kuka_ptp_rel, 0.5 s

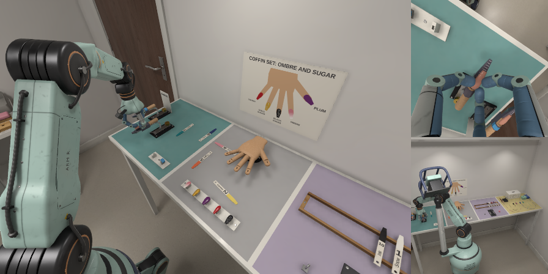R joints -47 29 84 -9 63 -39, 362 392 937, -1 -4 -100, -1 100 -4, 13, tips 0 -17 132, 11 6 132, -12 7 132. Torso joints 202. Base. Camera 116 -322 1449, 51 55 -66, 70 -71 -6

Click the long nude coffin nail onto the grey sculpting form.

PTP_REL {A1 0.18, A2 0.33, A3 -0.08, A4 0.21, A5 -0.32, A6 -0.07}
GRIP(0.2)
